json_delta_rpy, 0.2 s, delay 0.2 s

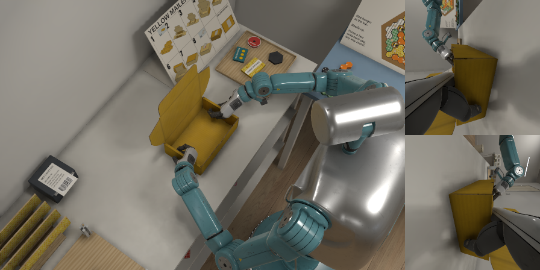R 567 -119 833, 71 4 -71, -3 100 3, 5, tips 16 37 123, 21 56 125, 4 58 124. L 569 120 833, 70 -6 -71, 4 100 -4, 5, tips 15 -36 124, 21 -55 125, 4 -56 125. Base. Camera 96 676 2365, 26 -39 -88, -82 -57 1

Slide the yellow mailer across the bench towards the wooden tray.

{"right": {"grip": 0.00}, "left": {"grip": 0.00, "index": {"index_x": 0.1, "index_y": -1.8, "index_z": 0.9}}, "base": {"forward": 19.1, "left": -14.6, "turn_left": 0.0}}
